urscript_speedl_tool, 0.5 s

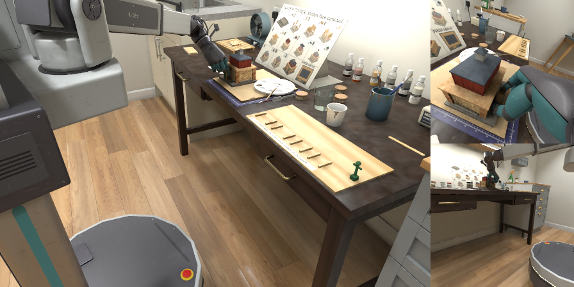R 36 454 1270, 37 91 16, 41 -1 -91, 10, tips 15 26 122, 15 68 123, 7 34 81, -9 30 73, -18 31 65. Base. Camera 1267, -1 54 84, 100 2 0

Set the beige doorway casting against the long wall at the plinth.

speedl(in_tool([0.001, -0.001, -0.001, 0.00, 0.00, 0.00]), a=5)
rq_move(224)
set_thumb([-0.001, -0.012, 0.002])
set_index([0.000, 0.010, 0.000])
set_middle([0.000, 0.000, 0.000])
set_ring([0.000, 0.000, 0.000])
set_little([-0.001, -0.001, -0.002])
set_base([0.000, 0.000, 0.000])
